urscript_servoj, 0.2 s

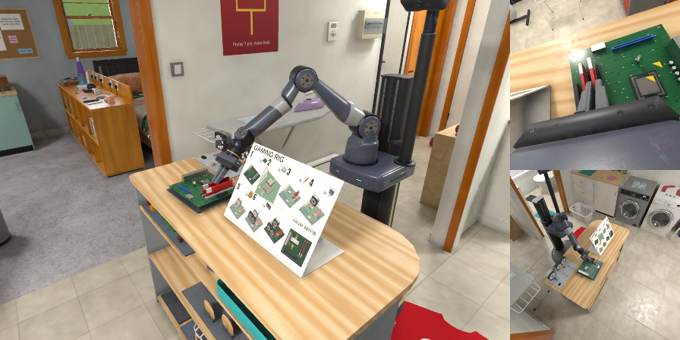R joints 26 59 68 64 24 97, 708 -233 76, 71 5 -70, 6 -100 0, 6. Torso joints 521. Base. Camera 1287 820 666, -54 -73 -42, -80 60 -2
servoj([0.4625, 1.0305, 1.1928, 1.1109, 0.4131, 1.6848])
rq_move(242)
set_torso([0.521])
set_base([0.000, 0.000, 0.0000])

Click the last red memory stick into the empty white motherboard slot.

servoj([0.4624, 1.0387, 1.1931, 1.1280, 0.4093, 1.6664])
rq_move(255)
set_base([0.000, 0.000, -0.0001])
